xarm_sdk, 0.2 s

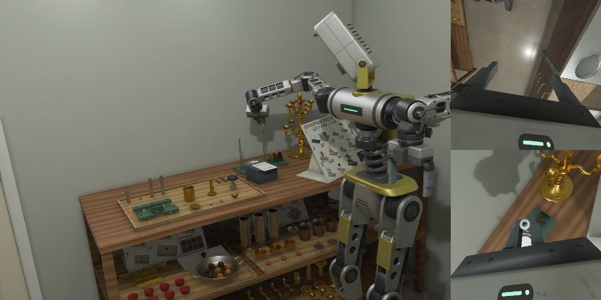R 88 -734 246, -46 -46 -75, -71 71 0, 16. L 286 442 299, 0 0 -100, 0 100 0, 110. Base. Camera 1184 1278 774, -38 -88 -28, -90 42 -9
right.set_servo_cartesian([88.5, -733.5, 245.7, 179.9, -41.0, -134.8])
right.set_gripper_position(127)
left.set_servo_cartesian([286.0, 442.3, 298.9, 179.9, 0.0, 180.0])
left.set_gripper_position(850)
base.move(0.0, 0.0, 0.0)

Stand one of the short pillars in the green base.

right.set_servo_cartesian([89.2, -732.9, 241.7, 179.9, -40.9, -134.8])
right.set_gripper_position(59)
left.set_servo_cartesian([286.1, 442.5, 298.8, 180.0, 0.0, 180.0])
base.move(0.1, 0.0, 0.0)
